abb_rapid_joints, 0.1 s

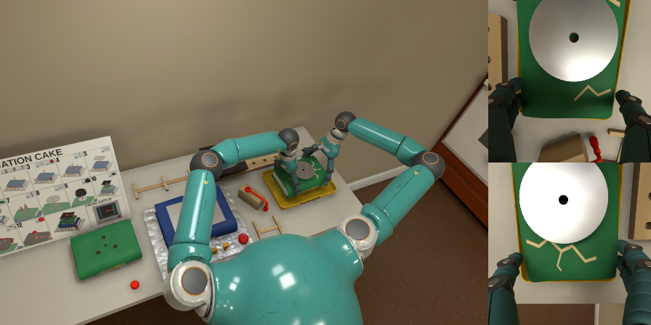R joints 118 99 -94 104 116 -76 18, 475 -361 77, -2 22 -97, 99 13 0, 122, tips 0 -72 146, 12 67 148, -12 68 148. L joints 132 11 -86 67 -74 71 -91, 458 -233 76, 3 -22 -98, -99 -12 0, 122, tips 0 71 146, 12 -68 148, -12 -68 148. Torso joints 369. Base. Camera -243 307 1133, 58 -29 -76, -33 -94 11
T_ROB_R: MoveAbsJ [118.1,99.3,-93.8,103.6,115.5,-75.5,18.0], vmax, fine, tool0;
T_ROB_R: g_MoveTo 122.2;
T_ROB_R: Set_thumb [0.0,-71.8,146.2];
T_ROB_R: Set_index [11.5,67.3,148.0];
T_ROB_R: Set_middle [-11.5,67.7,147.9];
T_ROB_L: MoveAbsJ [132.4,11.3,-85.6,66.9,-74.4,70.5,-90.7], vmax, fine, tool0;
T_ROB_L: g_MoveTo 122.1;
T_ROB_L: Set_thumb [0.0,71.0,146.4];
T_ROB_L: Set_index [11.5,-68.0,147.7];
T_ROB_L: Set_middle [-11.5,-68.4,147.7];
Set_torso [368.5];
Set_base [0.0,0.0,0.0];

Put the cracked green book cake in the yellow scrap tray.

T_ROB_R: MoveAbsJ [117.0,99.0,-94.1,103.6,115.2,-74.3,18.0], vmax, fine, tool0;
T_ROB_R: g_MoveTo 107.2;
T_ROB_R: Set_thumb [0.0,-60.0,149.6];
T_ROB_R: Set_index [11.5,56.7,150.6];
T_ROB_R: Set_middle [-11.5,59.7,149.6];
T_ROB_L: MoveAbsJ [131.7,11.0,-86.2,67.2,-75.2,69.6,-90.4], vmax, fine, tool0;
T_ROB_L: g_MoveTo 107.3;
T_ROB_L: Set_thumb [0.0,59.0,149.7];
T_ROB_L: Set_index [11.5,-54.3,150.6];
T_ROB_L: Set_middle [-11.5,-60.7,150.5];
Set_base [0.0,-0.1,0.0];
